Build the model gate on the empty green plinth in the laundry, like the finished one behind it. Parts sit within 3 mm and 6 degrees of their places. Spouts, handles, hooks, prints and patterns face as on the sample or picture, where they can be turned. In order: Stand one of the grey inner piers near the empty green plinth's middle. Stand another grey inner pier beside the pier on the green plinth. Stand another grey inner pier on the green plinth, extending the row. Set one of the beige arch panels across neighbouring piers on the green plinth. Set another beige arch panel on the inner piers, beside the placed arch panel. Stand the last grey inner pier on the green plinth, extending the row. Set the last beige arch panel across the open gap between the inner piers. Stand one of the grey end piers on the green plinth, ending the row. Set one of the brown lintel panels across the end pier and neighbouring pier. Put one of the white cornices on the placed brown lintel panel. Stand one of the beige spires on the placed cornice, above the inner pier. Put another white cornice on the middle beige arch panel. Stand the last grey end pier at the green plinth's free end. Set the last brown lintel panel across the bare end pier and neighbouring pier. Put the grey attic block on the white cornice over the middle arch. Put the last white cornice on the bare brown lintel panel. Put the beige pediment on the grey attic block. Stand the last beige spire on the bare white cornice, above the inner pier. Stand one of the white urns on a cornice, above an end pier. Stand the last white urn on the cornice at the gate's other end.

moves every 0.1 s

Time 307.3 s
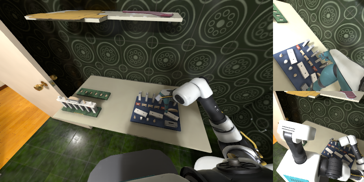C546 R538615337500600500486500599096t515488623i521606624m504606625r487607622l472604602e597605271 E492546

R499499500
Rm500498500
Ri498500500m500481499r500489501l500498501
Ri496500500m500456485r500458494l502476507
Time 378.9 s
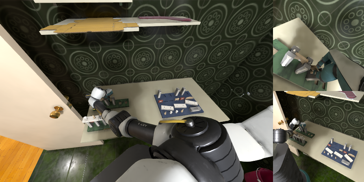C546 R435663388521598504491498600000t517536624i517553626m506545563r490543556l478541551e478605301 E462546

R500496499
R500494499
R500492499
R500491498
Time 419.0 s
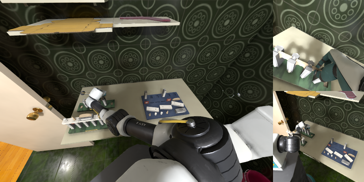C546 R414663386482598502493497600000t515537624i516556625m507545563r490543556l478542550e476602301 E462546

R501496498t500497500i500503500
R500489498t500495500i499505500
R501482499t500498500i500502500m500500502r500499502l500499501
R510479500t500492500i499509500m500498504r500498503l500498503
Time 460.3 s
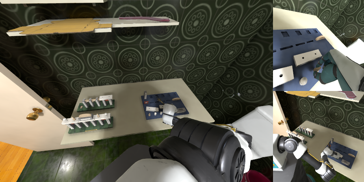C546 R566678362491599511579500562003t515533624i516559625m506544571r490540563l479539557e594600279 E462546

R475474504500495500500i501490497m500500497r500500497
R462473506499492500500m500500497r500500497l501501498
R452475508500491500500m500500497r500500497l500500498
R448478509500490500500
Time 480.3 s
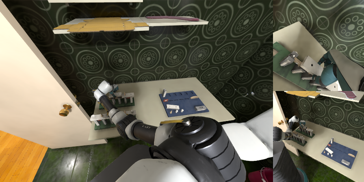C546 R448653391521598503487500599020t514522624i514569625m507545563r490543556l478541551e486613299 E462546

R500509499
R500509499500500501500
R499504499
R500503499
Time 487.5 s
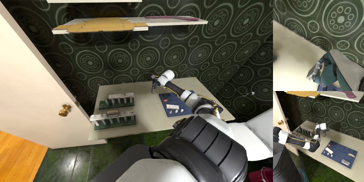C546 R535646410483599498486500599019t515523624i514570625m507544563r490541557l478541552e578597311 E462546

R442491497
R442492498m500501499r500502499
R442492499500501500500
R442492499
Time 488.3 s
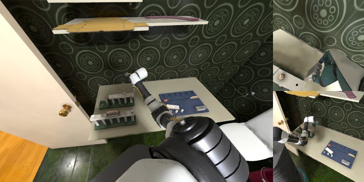C546 R491641410483598498486500599020t515523624i514570625m507545563r490543556l478541551e530616315 E462546

R443491499
R443491497
R444491495
R444491494
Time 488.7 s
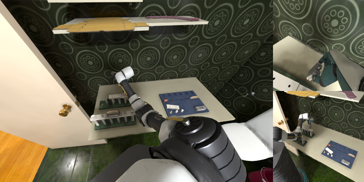C546 R464638409483599497486500599020t515523624i514570625m507545563r490543556l478541551e507612315 E462546

R444491491
R444490489
R445490485
R447490481
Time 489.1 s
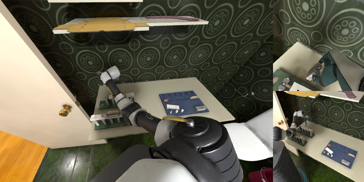C546 R441635406483599498486500599020t515523624i514570625m507545563r490543556l478541551e490604313 E462546

R451492474
R457494470500501500500
R462502468
R468511470
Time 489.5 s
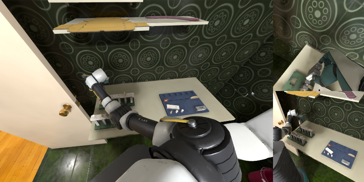C546 R422634395483599498487500599020t515523624i514570625m507545563r490543556l478541551e479601306 E462546

R475525475
R481534482
R488543488
R493545492
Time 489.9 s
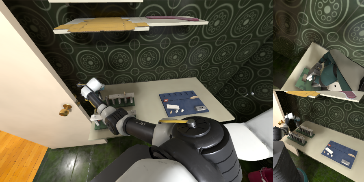C546 R414649387483599497487500599020t515523624i514570625m507545563r490543556l478541551e476601301 E462546

R497537495
R500523498501500501500
R500509498
R501502498
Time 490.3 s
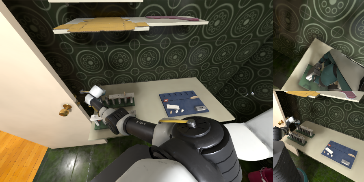C546 R413661386483598498487500599020t515523624i514570625m507545563r490543556l478541551e476601302 E462546

hold
hold
hold
hold
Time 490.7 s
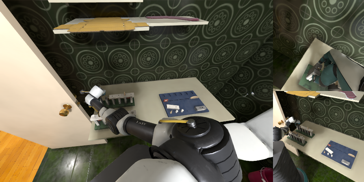C546 R413661386483598498487500599020t515523624i514570625m507545563r490543556l478541551e476601302 E462546

hold
R501497499
hold
hold
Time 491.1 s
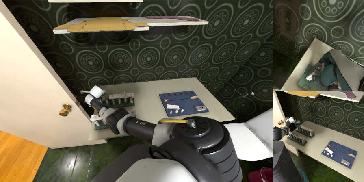C546 R413661386483598498487500599020t515523624i514570625m507545563r490543556l478541551e476602302 E462546

hold
R500498499
hold
R499499499500501500500
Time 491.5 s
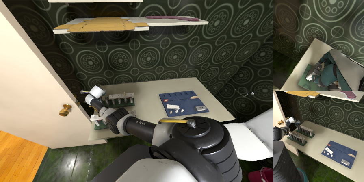C546 R413661386483598498487500599020t515523624i514570625m507545563r490543556l478541551e476601302 E462546

R499499499t501521494i504478493
R500501498
R500501498
hold
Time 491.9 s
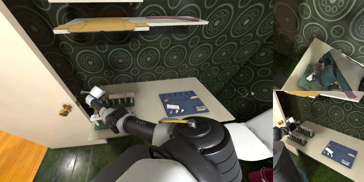C546 R413663386483598498488500599020t515523624i515569625m507545563r490543556l478541551e476601302 E462546

R500498499
hold
hold
R500500499
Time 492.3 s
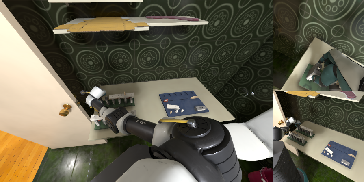C546 R413663386483598498488500599020t514523624i515569625m507545563r490543556l478541551e476600303 E462546

R500503499t501516496i502484495
R500502498t501506499i501494499
R500500498t500499500i500501500
R501498498t500497500i500503500
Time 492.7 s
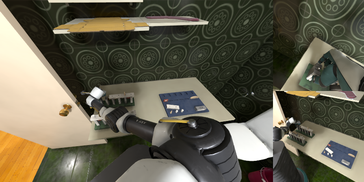C546 R413664387482598498488500599023t514520624i515571625m507545563r490543556l478541551e475600304 E462546

R501495499t500496500i500505500
R500489499t500494500i500508500m500499505r500498503l500500503
R500481498i500506500m500498507r500499503l500499503
R501469497t501498500i500503500m500498507r500498506l501498506
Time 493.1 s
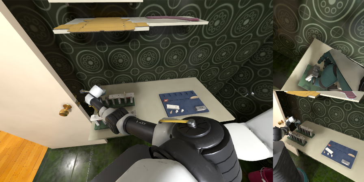C546 R413659387482598498488500599031t514515624i515578625m507544568r490542559l478541554e476601302 E462546

R506460496m499500506r500499504
R517458494500500499500m499500505l500500503
R530465491t500507500i500494500r500499504l500500503
R542478489500500498500t500512500i500488500
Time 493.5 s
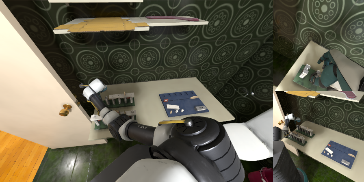C546 R422644384483599498488500599026t515518624i515575625m506543574r490540564l478540559e479607297 E462546

R550493488t500512500i500488500r500500503
R554503489500499498500t500501500i500498500
R554506492500499498500t501507498i501492498m500500499r500500499l501500499
R555508495500500497500t500503500i500497500m501500500r501500500l501500500
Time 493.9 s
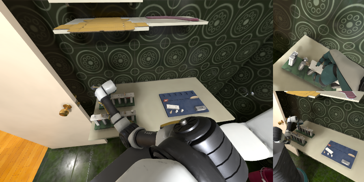C546 R444645381486599498487500599011t516528624i516565625m506543573r490540566l479539559e490619291 E462546

R555508496i499497500r500500501
R555507498500500498500t499498501i499502501m500500501r500500501
R555507499501500498500t500508498i501492498m500500499r499500499l500500499
R554507500501500498500t500501500i500499500m499500500r500500499l500499500
